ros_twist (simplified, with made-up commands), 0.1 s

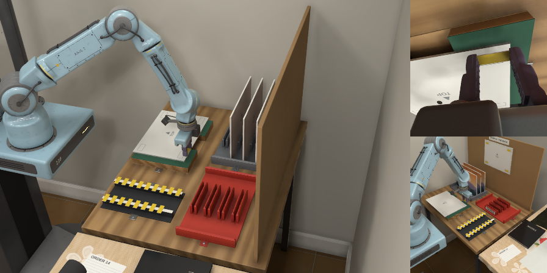R 548 212 70, 0 0 -100, 0 -100 0, 33. Base. Camera 1089 -1114 1181, -27 75 -60, 95 31 -4

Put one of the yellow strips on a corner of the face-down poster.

twist: {linear: {x: -0.028, y: 0.235, z: 0.001}, angular: {x: 0.00, y: 0.00, z: 0.00}}
gripper: {position: 0.030}
cmd_vel: {linear: {x: 0.000, y: 0.000}, angular: {z: 0.00}}
